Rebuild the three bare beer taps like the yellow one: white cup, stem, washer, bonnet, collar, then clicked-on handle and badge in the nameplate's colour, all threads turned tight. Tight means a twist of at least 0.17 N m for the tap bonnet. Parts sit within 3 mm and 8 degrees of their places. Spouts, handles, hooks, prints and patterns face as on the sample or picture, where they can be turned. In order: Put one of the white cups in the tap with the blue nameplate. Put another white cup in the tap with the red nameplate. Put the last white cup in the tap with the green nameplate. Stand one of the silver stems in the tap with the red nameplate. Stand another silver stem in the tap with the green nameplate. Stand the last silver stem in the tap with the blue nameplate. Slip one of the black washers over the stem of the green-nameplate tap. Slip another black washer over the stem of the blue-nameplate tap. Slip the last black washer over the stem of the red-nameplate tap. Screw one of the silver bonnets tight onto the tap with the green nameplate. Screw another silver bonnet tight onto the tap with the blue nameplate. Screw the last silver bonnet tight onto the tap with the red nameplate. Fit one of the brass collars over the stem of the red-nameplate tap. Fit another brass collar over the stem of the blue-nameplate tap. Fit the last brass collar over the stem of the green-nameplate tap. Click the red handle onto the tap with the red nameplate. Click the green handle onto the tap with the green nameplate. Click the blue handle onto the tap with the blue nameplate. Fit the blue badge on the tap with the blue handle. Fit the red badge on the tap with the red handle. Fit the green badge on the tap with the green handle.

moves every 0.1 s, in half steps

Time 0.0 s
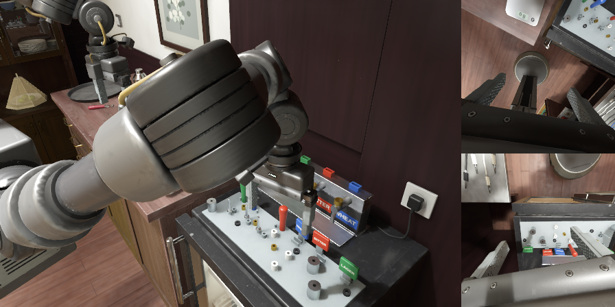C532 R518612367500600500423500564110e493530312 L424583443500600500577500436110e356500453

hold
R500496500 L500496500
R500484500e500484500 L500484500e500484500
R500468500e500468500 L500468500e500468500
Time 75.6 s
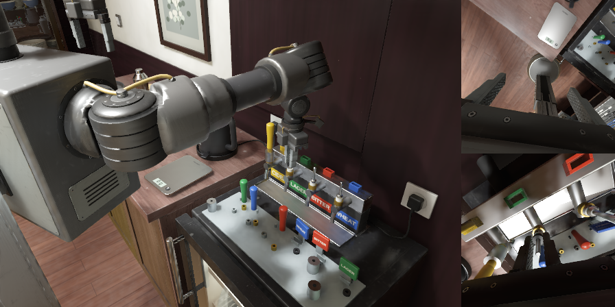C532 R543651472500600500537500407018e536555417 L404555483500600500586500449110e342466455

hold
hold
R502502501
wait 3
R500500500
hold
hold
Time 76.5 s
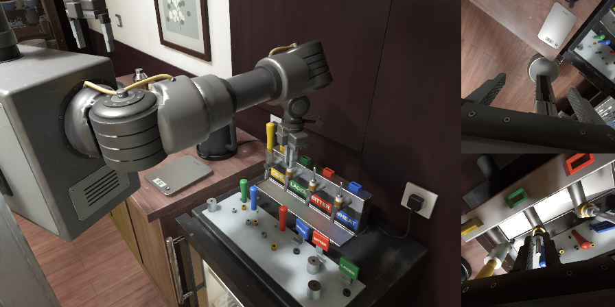C532 R543651472500600500537500407018e536555417 L404555483500600500586500449110e342466455

hold
R500500500500500500515
hold
hold
hold
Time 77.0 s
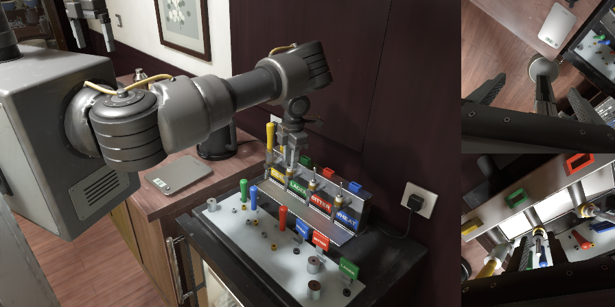C532 R543651472500600500537500407033e536555417 L404555483500600500586500449110e342466455

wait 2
R500496500
R501478498
R500458496
R499440490
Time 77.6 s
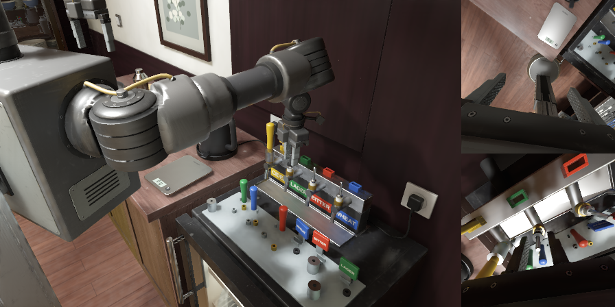C532 R543647472500600500537500407033e536552416 L404555483500600500586500449110e342466455

R496432479
R496438459500492500500
R497456438498484499500
R498480416500474500500
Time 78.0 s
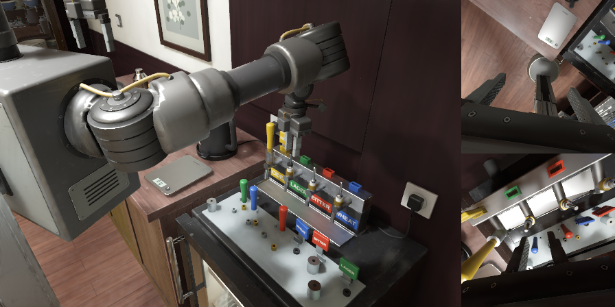C532 R542635464500600500542500409033e541543406 L404555483500600500586500449110e342466455

R497500401499466502500
R497522390499460502500e540498407
R494538390499454502500
R493554392500448500500
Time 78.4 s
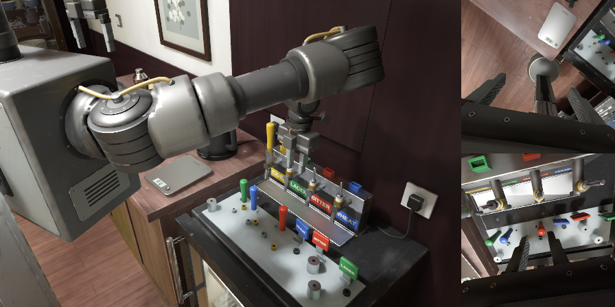C532 R541638442500600500566500425033e550543387 L404555483500600500586500449110e342466455

R493564399500446500500
R495574409500448500500e519550430
R495580416497450501500e515558437
R498586432500454500500e509552457
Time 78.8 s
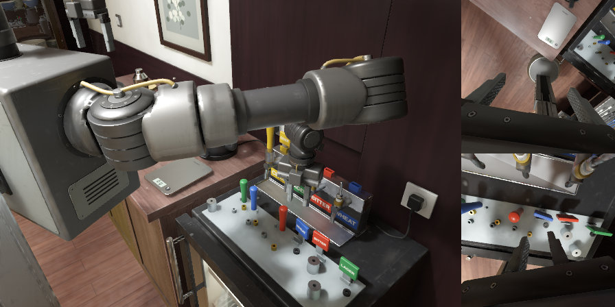C532 R540653422500600500589500455033e554552372 L404555483500600500586500449110e342466455

R498592451500458500500e503560471
R498596471500464500500e500562488
R497600482500470500500
R500580493500480500500
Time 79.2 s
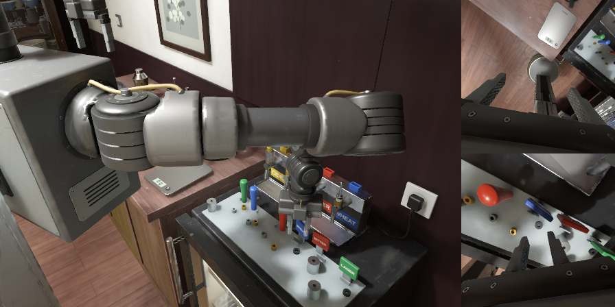C532 R540673415500600500598500480033e554565370 L404555483500600500586500449110e342466455

R501558498500488500500
R500530500
hold
hold
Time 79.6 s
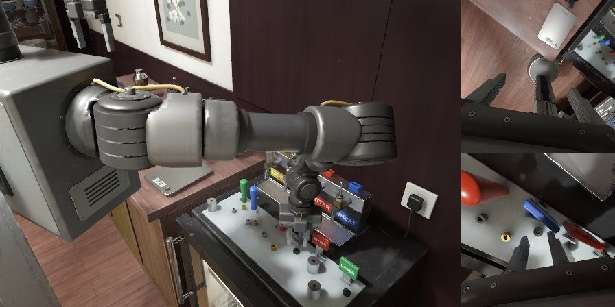C532 R540681414500600499599500486033e553570372 L404555483500600500586500449110e342466455

hold
hold
R499502502
R499514502
